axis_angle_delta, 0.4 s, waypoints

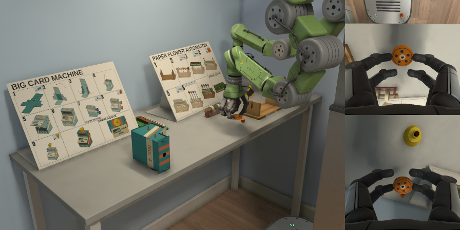R 630 -274 878, 1 -1 -100, -39 92 -1, 28, tips 18 -23 130, 18 21 129, -18 27 130, -18 -27 130. L 330 137 857, 0 1 -100, 1 100 1, 38, tips 19 26 131, 18 -28 131, -18 -18 129, -18 19 129. Base. Camera -526 1270 1426, 69 -63 -37, -68 -73 -3

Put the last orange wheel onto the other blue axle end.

right position: -5.3 7.5 4.2; rotation: -0.01 0.04 1.00 21.9; gripper: 2.9; thumb: 0.0 -0.1 0.0; index: 0.0 0.0 0.0; middle: 0.0 -0.6 -0.2; ring: 0.0 0.6 -0.2
left position: 3.8 -2.7 0.4; rotation: 0.08 -0.07 -0.99 4.1; gripper: 2.4; thumb: 0.0 -0.4 -0.2; index: 0.0 0.8 -0.3; middle: 0.0 0.0 0.0; ring: 0.0 0.0 0.0
